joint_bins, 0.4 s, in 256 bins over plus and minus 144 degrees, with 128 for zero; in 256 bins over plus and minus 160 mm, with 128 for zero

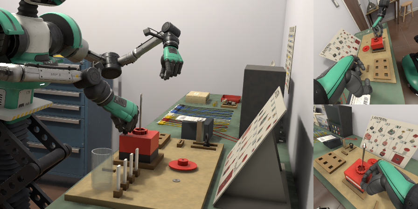R joints 81 69 -88 130 58 -40 66, 436 -84 128, -11 45 -88, 97 25 0, 4, tips 17 33 124, 16 58 125, 7 45 63, -10 43 56, -22 42 51. L joints 46 55 -12 99 96 -98 -31, 465 283 237, -15 -8 -99, -46 89 0, 16, tips 17 -25 107, 17 -69 108, 6 -44 74, -10 -40 66, -21 -39 60. Torso joints 223. Base. Camera 800 -1215 438, -23 95 -19, 97 24 4

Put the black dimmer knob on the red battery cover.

128 128 128 128 128 128 128 0 128 128 128 128 128 128 128 128 128 128 128 128 128 128 128 128 128 128 128 128 128 128 44 128 128 128 128 128 128 128 128 128 128 128 128 128 128 128 128 128 128 128
